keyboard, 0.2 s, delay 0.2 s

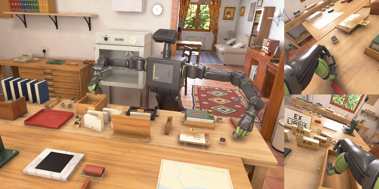R -280 526 1331, 24 91 -32, -35 -23 -91, 31, tips 16 16 107, 16 79 108, 6 44 74, -10 41 66, -21 39 59. L 553 634 1040, -26 96 11, 51 4 86, 23, tips 16 -20 107, 17 -73 107, 6 -44 68, -10 -40 61, -21 -40 55. Base. Camera 643, 1 36 93, 100 -3 0

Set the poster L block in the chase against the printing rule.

R> a52 f1 w16 i2 e1 L> x15 middle 0 0 -1 ring 0 -1 -1 little 0 0 -1
